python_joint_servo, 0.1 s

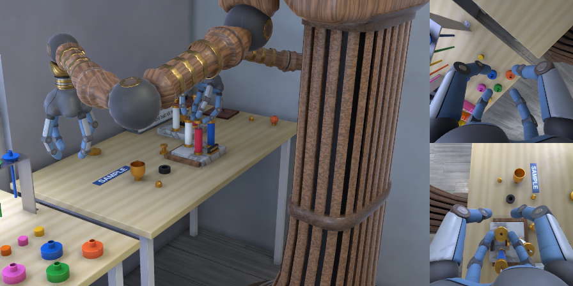R joints 63 53 -95 121 80 -77 93, 522 -59 192, -8 59 -81, 78 -47 -42, 61, tips 0 -42 179, 42 0 179, -3 39 179, -39 3 179. L joints 100 78 -91 123 79 -96 112, 446 561 268, 0 0 -100, 0 -100 0, 69, tips 0 45 179, 44 0 179, 0 -44 179, -44 0 179. Torso joints 384. Base. Camera -778 1442 874, 58 -72 -37, -77 -63 2
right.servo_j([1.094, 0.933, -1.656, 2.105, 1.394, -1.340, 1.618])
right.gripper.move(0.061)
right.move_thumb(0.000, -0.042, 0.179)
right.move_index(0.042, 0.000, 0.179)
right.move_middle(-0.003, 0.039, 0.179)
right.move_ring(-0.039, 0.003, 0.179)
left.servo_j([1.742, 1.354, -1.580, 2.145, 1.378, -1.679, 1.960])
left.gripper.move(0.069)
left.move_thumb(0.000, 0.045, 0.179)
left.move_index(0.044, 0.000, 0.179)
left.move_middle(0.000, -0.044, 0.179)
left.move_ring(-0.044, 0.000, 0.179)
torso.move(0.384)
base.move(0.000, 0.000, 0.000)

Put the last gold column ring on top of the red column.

right.servo_j([1.100, 0.926, -1.666, 2.100, 1.386, -1.336, 1.610])
right.gripper.move(0.045)
right.move_middle(-0.009, 0.032, 0.176)
right.move_ring(-0.033, 0.008, 0.177)
left.gripper.move(0.070)
left.move_index(0.045, 0.000, 0.179)
left.move_middle(0.000, -0.045, 0.179)
